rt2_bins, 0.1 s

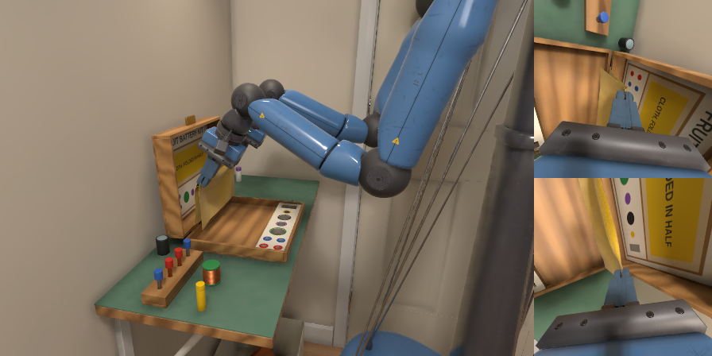R 595 -47 161, 50 5 -86, 86 8 50, 2. L 578 163 162, 51 4 -86, 85 8 51, 2. Base. Camera 174 861 430, 31 -90 -31, -94 -33 1

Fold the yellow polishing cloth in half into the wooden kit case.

0 124 130 117 129 127 128 247 125 130 118 128 128 128 247 128 128 128
